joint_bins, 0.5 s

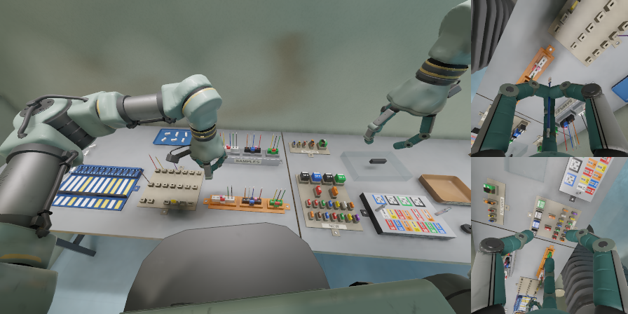R joints 137 70 -119 106 -117 127 10, 395 -427 288, 0 0 -100, -93 36 0, 58, tips 0 -37 146, 32 19 147, -32 18 147. L joints 91 21 -83 113 -128 120 111, 414 40 170, 1 1 -100, 52 86 1, 0, tips 0 6 132, 6 -3 132, -6 -4 132. Torso joints 320. Base. Camera 104 -9 573, 67 -6 -74, -9 -100 0

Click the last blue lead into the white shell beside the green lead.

129 127 128 128 128 129 128 104 128 128 128 128 128 128 128 128 128 99 115 116 132 101 119 148 37 128 128 128 128 128 128 128 128 128 127 128 128 128
